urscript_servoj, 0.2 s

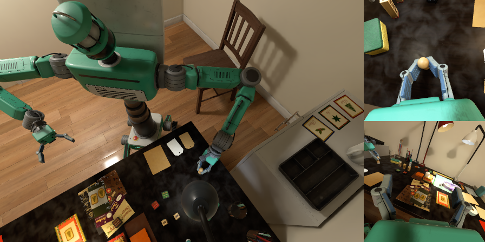R joints 115 71 49 140 126 -18 -48, 434 -162 247, 57 82 -7, 82 -56 10, 116. L joints 105 107 57 127 -94 -41 164, 376 471 44, 52 -34 -78, -55 -83 0, 13. Torso joints 226. Base. Camera 605 414 988, -47 -8 -88, -15 99 -1
servoj([1.9987, 1.2320, 0.8589, 2.4442, 2.2076, -0.3187, -0.8452]) # right
rq_move(0) # right
servoj([1.8392, 1.8617, 1.0021, 2.2154, -1.6483, -0.7145, 2.8631]) # left
rq_move(227) # left
set_torso([0.226])
set_base([0.000, 0.000, 0.0000])

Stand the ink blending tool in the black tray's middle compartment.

servoj([1.8532, 1.8769, 1.0441, 2.2301, -1.6246, -0.7652, 2.8640]) # left
rq_move(255) # left
